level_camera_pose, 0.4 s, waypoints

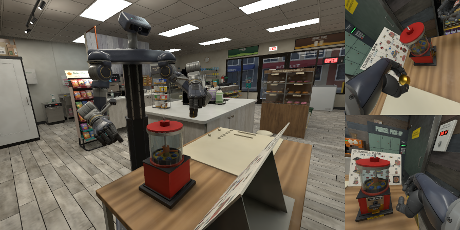R -196 228 560, 64 76 -12, 28 -38 -88, 8, tips 17 31 106, 18 64 108, 7 43 74, -10 40 66, -21 39 59. L 90 160 726, 0 100 0, 3 0 100, 23, tips 15 -27 124, 24 -66 125, 6 -65 125, -10 -43 56, -22 -42 51. Base. Camera 1314, -1 22 98, 100 4 0
R451557390564576488528462412008t500500500i500500500m500500500r500500500l500500500 L523540432500600500503500600023t500500500i500500500m500500500r500500500l500500500 B500500500

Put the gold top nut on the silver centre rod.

Rt501500500i500501500 L503527403500600500468500595008t502484496i499509498m500506498l501500501
